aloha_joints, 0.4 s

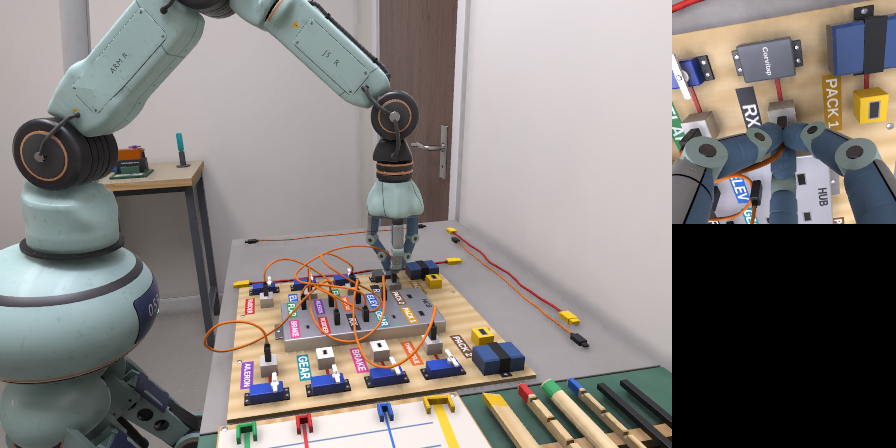R joints 16 34 91 3 47 22, 510 -148 59, 0 0 -100, 77 -63 0, 1, tips 0 -9 148, 7 4 148, -7 4 147. Torso joints 270. Base. Camera 302 -831 367, 15 94 -31, 98 -17 -4
[0.273, 0.592, 1.590, 0.048, 0.822, 0.382, 0.01, 0.000, -0.009, 0.148, 0.007, 0.004, 0.148, -0.007, 0.004, 0.147, 0.270, 0.000, 0.000, 0.000]

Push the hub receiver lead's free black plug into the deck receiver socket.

[0.273, 0.565, 1.584, 0.047, 0.856, 0.392, 0.00, 0.000, -0.007, 0.147, 0.007, 0.004, 0.146, -0.007, 0.004, 0.147, 0.270, 0.000, 0.000, 0.000]
